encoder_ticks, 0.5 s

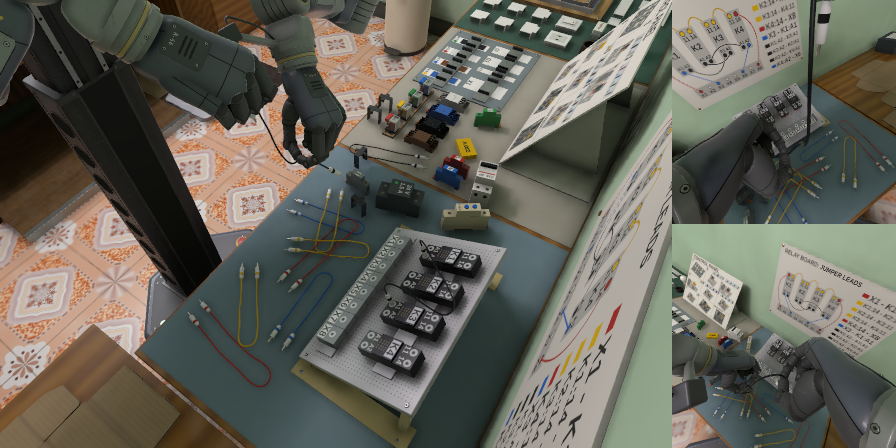R joints 38 92 -53 117 82 -90 70, 398 -32 390, -9 34 -93, 97 26 0, 0, tips 18 39 107, 20 50 108, 6 45 62, -10 43 56, -22 42 51. L joints 46 59 -77 128 46 -83 66, 399 41 229, -7 -35 -93, -98 18 0, 0, tips 18 -39 106, 20 -51 108, 7 -44 68, -10 -41 60, -22 -40 55. Torso joints 613. Base. Camera 746 -315 734, -37 46 -80, 82 58 -5
2476,3090,1446,3381,2980,1028,2841,0,18,39,107,20,50,108,6,45,62,-10,43,56,-22,42,51,2567,2723,1166,3499,2577,1107,2799,0,18,-39,106,20,-51,108,7,-44,68,-10,-41,60,-22,-40,55,613,0,0,2048

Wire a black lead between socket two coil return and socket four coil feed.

2468,3100,1455,3370,2989,1021,2842,0,19,50,100,21,40,101,7,44,63,-10,43,56,-21,42,51,2563,2718,1160,3499,2565,1106,2808,0,18,-43,105,20,-47,106,7,-44,68,-10,-41,60,-21,-40,55,613,0,0,2048
